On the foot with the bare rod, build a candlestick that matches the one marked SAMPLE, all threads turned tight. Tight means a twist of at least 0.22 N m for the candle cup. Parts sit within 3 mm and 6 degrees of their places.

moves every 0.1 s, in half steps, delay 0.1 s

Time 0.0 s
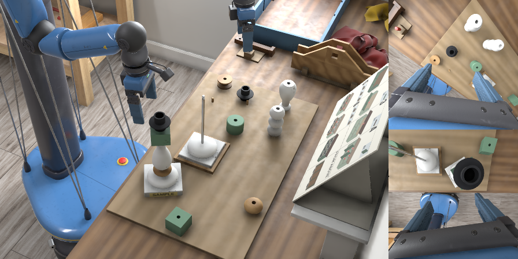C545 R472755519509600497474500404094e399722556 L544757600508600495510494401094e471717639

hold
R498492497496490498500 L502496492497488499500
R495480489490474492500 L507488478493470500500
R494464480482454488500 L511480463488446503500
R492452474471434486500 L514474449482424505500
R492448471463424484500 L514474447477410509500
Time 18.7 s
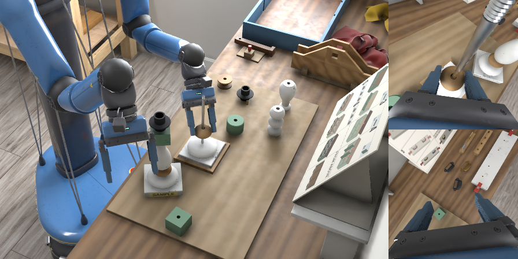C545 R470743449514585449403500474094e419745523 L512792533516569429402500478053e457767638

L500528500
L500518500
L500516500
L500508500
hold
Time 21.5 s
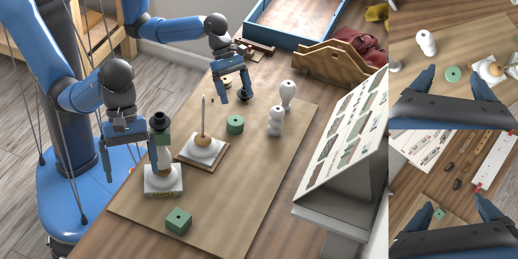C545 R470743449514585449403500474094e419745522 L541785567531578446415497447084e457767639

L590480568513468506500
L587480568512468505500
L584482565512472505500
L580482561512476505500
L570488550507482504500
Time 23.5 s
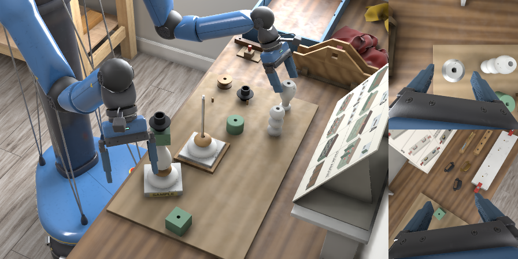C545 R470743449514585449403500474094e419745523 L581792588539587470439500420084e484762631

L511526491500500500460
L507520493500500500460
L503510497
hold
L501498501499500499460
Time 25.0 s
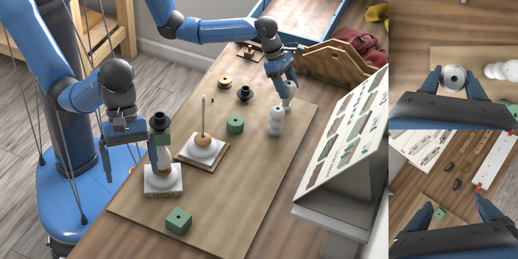C545 R470743449514585449403500474094e419745523 L583798586539587470439500421055e486761630

R514496521507496493500 L500468500
R522492536511494485500 L500456500
R528488550514490478500 L496450499501502499500
R531484558521486471500 L481438488504512496500
R532480564527484468500 L465426476509526490500
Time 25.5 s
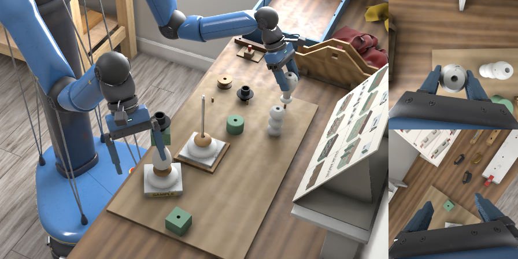C545 R476741458528586458406515468094e419745523 L582787586540587470438501422055e487761629

R529480564528484466500 L449422464516546479500
R527478562528482463500 L435424452520564469500
R523476561528482463500 L429428447516576461500
R521474560528484463473 L429430447513580455500
R520474558528484463500 L432434447506580454500
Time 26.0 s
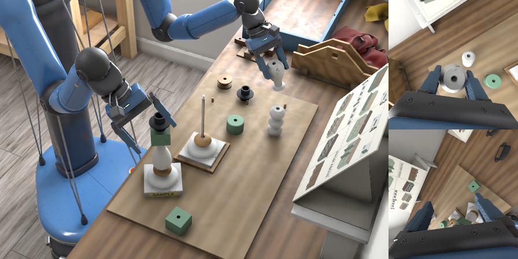C545 R483735475560579487423553464094e414748523 L567767574544580460411531466055e481762628

R517474559527482465500 L437438448501580455500
R517474559527482465500 L438440449494580456500
R517470559528482463500 L438442452487576458500
R513470557528482463500 L438444455481572461500
R511468559528482463500 L440444456477572466500
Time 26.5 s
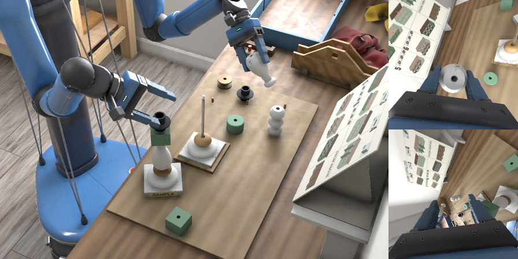C545 R488728489581557512449580469067e407753526 L551752562535563431426564520055e474765631

R510466560528484463500 L438446458473570470500
R510466560527484465500 L439446461472568475500
R509464562525484466500 L437446462468566479500
R507464563524484468500 L437446465467566483500
R504468555521486473500 L436444466465564488500
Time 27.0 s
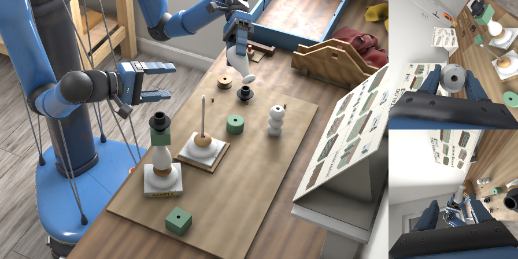C545 R491719506591521536482598487067e401758534 L534737551495537407467587536055e478764630

R504474544516490479500 L435442468464562492500
R503482532511494485500 L432442468463562496500
R501488523505496491500 L431440469465560500500
R499494510503498497500 L432440471469554504500
R499498501501498499500 L438446473473548506500
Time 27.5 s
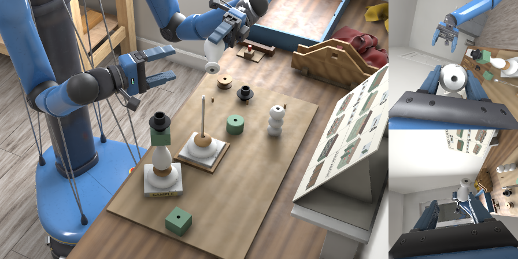C545 R492713517589500545500600499067e399761540 L515722542444508418490598517055e488759622

L454458480480534504500
L471472487489520503500
L486486495494510503500
hold
L500498500
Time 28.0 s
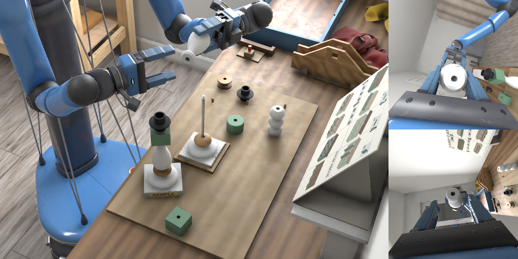C545 R492712517589499546501600500067e399761539 L505712537423494437489599504055e493755614

hold
hold
hold
R516498509
R536498519
R549498526
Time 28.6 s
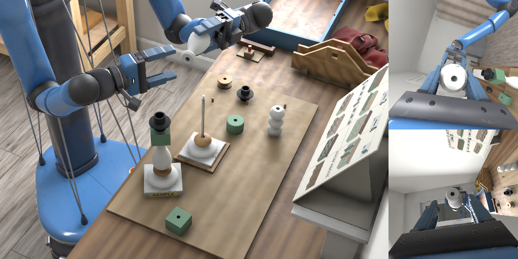C545 R493712518589499546501600500067e399761540 L505712537423494437489599504055e493755614

R551498527500502500460
R542498522500502500460
R528498514500500500460
R513498506
R502500504500500500460
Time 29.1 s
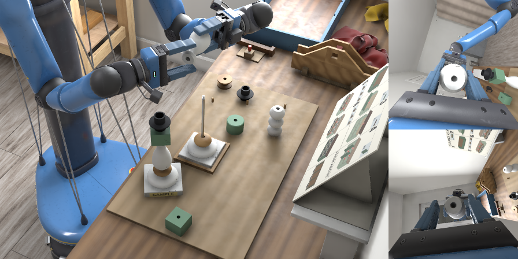C545 R505712523589500545501600500057e405759540 L505712537423494437489599504055e493755614

R499500501500500500460
R499498501501500499490
R499498501501500499490
R499498501500500500490
hold
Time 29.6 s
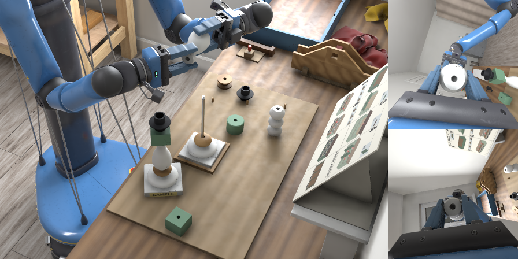C545 R505712524589499545501600500038e405759541 L505712537423494437489599504055e493755614

hold
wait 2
L500500500501498499524
hold
L500500500500500500500
hold
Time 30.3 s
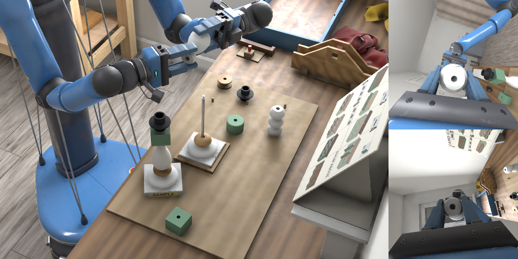C545 R505712524589499545501600500038e405759541 L505712537423495436490599504055e493755614

hold
hold
R498500493 L500500508
R494500483 L507500522
R496506486488502505500 L513500536
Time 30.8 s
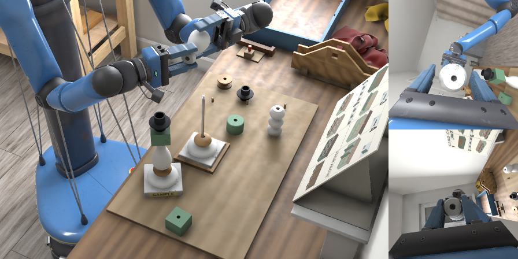C545 R505712523589500545501600500038e405759540 L505712538423494437489599504079e493755614

R506516500468504512500 L519504547501498501500
R512522511453506519500 L528516552511486512500
R513524515443508524500 L538536556524466527500
R515524513439510526500 L542550552532454537500
R512524511440510527500 L540556545533448541500
